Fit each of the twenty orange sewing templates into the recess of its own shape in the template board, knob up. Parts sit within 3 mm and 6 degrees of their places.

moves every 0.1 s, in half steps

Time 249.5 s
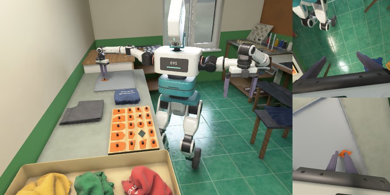C528 R384676709501600499410501543027e457607689 L625633495500600500600500496128e676599539

R478530537
R486520520
R492510506
R496502500
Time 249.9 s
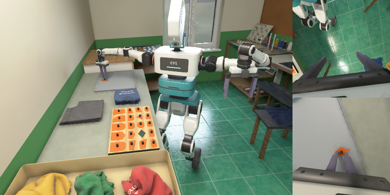C528 R382680713500600500410500543027e452610686 L625633495500600500600500496128e676599539

hold
hold
R498510501
R498520501
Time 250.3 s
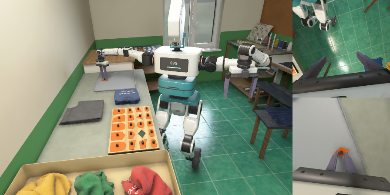C528 R382681713500600500410500543027e452610685 L625633495500600500600500496128e676599539

R499522498
R499520498
R500516500
R500512500500500500480
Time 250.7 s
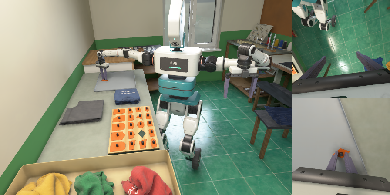C528 R382685713500600500410500543027e451612685 L625633495500600500600500496128e676599539

hold
hold
hold
hold
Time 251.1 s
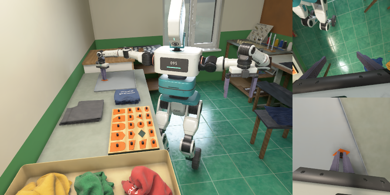C528 R382686713500600500410500543013e451613685 L625633495500600500600500496128e676599539

hold
R500498500
R500488500
R501474497
R507456488500504500500
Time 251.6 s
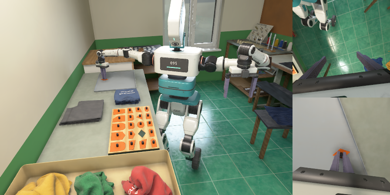C528 R382683713500600500410500543013e452611686 L625633495500600500600500496128e676599539

R514440471500506500500
R525434443498510501500e548470530
R538436419497514499500e555476531
R548446398497516499500e556480528
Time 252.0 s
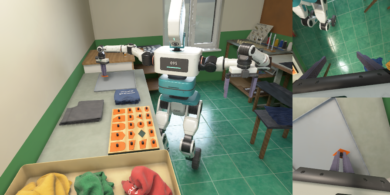C528 R387670701499600501413499549013e462605692 L625633495500600500600500496128e676599539

R553460385499518498500e548484521
R554480380499520498500e541492515
R556494379496522497500e528500511
R556500379496522497500
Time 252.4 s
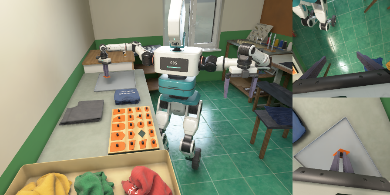C528 R399664676499600502421498561013e471602695 L625633495500600500600500496128e676599539

R554502380496520497500
R553502378497520499500
R555502377497520499500e484504495
R555502377497520499500
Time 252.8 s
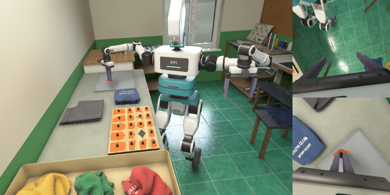C528 R410664650499600501431498573013e470601695 L625633495500600500600500496128e676599539

R553502378497520499500
R553500378496522497500
R555500377496522497500e431500465
R555502377497520499500e419508453
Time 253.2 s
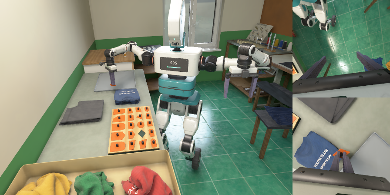C528 R422664624500600501444499583013e459600689 L625633495500600500600500496128e676599539

R553502378497520499500
R553500378497520499500
R555500377499520498500
R554500380499520498500
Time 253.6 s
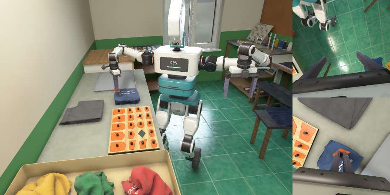C528 R434664598500600501456499590013e438602672 L625633495500600500600500496128e676599539

R554500380497520499500
R554500380497522499500
R554500380498522501500
R554502380498520501500
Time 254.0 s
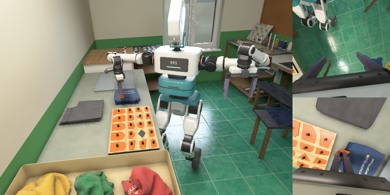C528 R446664572500600501471499596013e422610641 L625633495500600500600500496128e676599539

R554500380498520501500e482528346
R555500381499520498500e498516356
R555500381497520499500
R555500381498520501500
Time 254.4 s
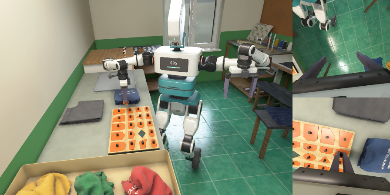C528 R458664546500600501486499599013e421615608 L625633495500600500600500496128e676599539

R554500380498520501500e537490375
R554500380497520499500e544482387
R554502380496520500500e554488393
R554508380496520502500
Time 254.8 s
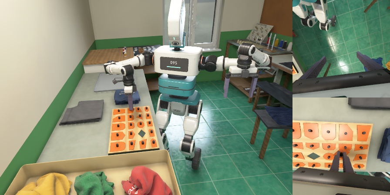C528 R470665520500600501501499600013e431613582 L625633495500600500600500496128e676599539

R554516380498520501500
R550528384497520499500
R545540393496518500500
R539546412496514500500
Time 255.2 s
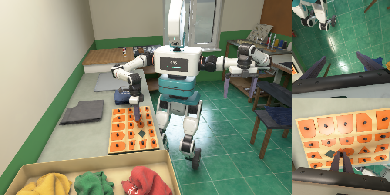C528 R481670496500600502516498599013e449613562 L625633495500600500600500496128e676599539

R530544430496510500500
R517536454496508500500
R508526471
R503516487498502501500
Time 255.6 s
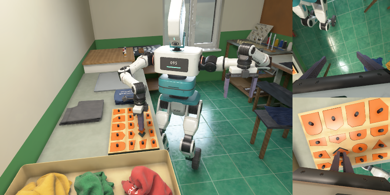C528 R486678485500600500522500598013e460616555 L625633495500600500600500496128e676599539

hold
hold
R497500499
hold
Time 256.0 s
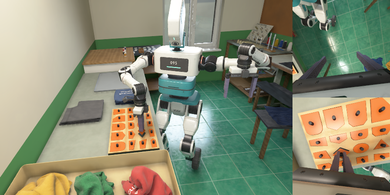C528 R486679484499600500522500597013e460616554 L625633495500600500600500496128e676599539

hold
R502510499
R502520499
R500524500
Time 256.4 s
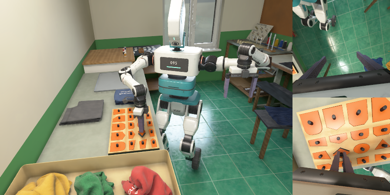C528 R486681484500600500522500597013e460617554 L625633495500600500600500496128e676599539

R500522500
R501518502
R501512502
hold
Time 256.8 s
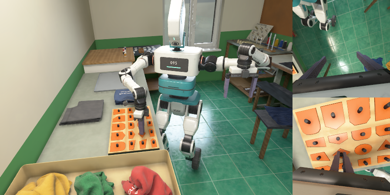C528 R486684484500600500522500597013e460619555 L625633495500600500600500496128e676599539

R500504500
hold
hold
R500500500
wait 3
R500500500500500500514
hold
hold
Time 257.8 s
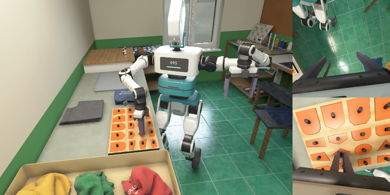C528 R486684484500600500522500597018e460619555 L625633495500600500600500496128e676599539

hold
hold
hold
R500496500
R500488500
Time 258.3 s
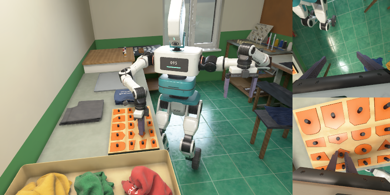C528 R486684484500600500522500597027e460619555 L625633495500600500600500496128e676599539

R507474501
R520454504
R538438508500500500524
R557426512
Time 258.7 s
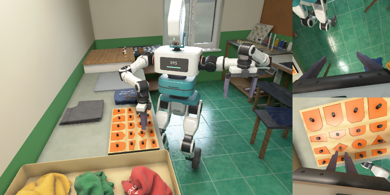C528 R492673485500600500522501597027e461614554 L625633495500600500600500496128e676599539

R571424517502500499500
R575424517
R572430516
R558442514
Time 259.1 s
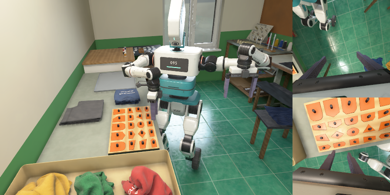C528 R507657489500600500522500597051e467606551 L625633495500600500600500496128e676599539

R543456510e523468493
R527476505e514472497
R517492503e508484498
hold
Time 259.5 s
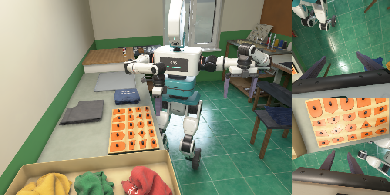C528 R513652490500600500523500597051e471601550 L625633495500600500600500496128e676599539

hold
hold
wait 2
R500498500
hold
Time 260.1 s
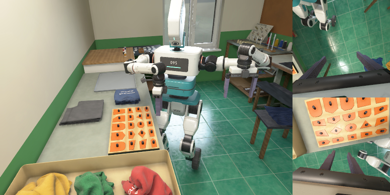C528 R513652490500600500522500597051e471601550 L625633495500600500600500496128e676599539

hold
hold
hold
hold
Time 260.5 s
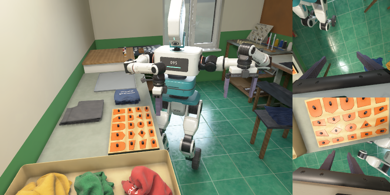C528 R513652490500600500522500597051e471601550 L625633495500600500600500496128e676599539

hold
hold
hold
hold
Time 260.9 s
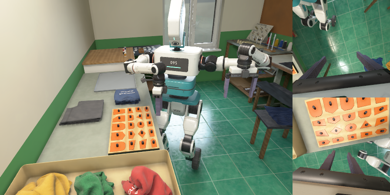C528 R513652490500600500522500597051e471601550 L625633495500600500600500496128e676599539

done
